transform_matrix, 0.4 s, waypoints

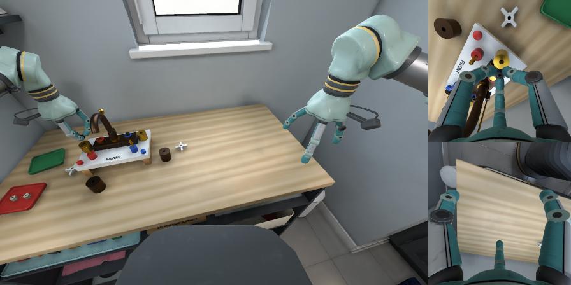R 439 -281 202, 0 0 -100, 0 100 0, 142, tips 0 -82 147, 71 41 147, -71 41 147. L 544 482 137, 0 -6 -100, 13 99 -6, 11, tips 0 14 146, 11 -7 146, -12 -7 145. Base. Camera 108 0 510, 72 -1 -69, -1 -100 0
right matrix: -1.000 0.000 -0.002 0.439 0.000 1.000 0.000 -0.281 0.002 0.000 -1.000 0.202; gripper: 0.142; thumb: 0.000 -0.082 0.147; index: 0.071 0.041 0.147; middle: -0.071 0.041 0.147
left matrix: -0.991 0.134 0.000 0.544 0.134 0.989 -0.056 0.482 -0.007 -0.056 -0.998 0.137; gripper: 0.011; thumb: 0.000 0.014 0.146; index: 0.011 -0.007 0.146; middle: -0.012 -0.007 0.145
base: 0.000 0.000 0.000

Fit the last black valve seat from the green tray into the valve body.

right matrix: -1.000 0.000 -0.003 0.439 0.000 1.000 0.000 -0.282 0.003 0.000 -1.000 0.202
left matrix: -0.993 -0.120 0.012 0.565 -0.121 0.991 -0.062 0.441 -0.004 -0.063 -0.998 0.130; gripper: 0.000; thumb: 0.000 0.006 0.142; index: 0.002 -0.001 0.141; middle: -0.004 -0.002 0.141
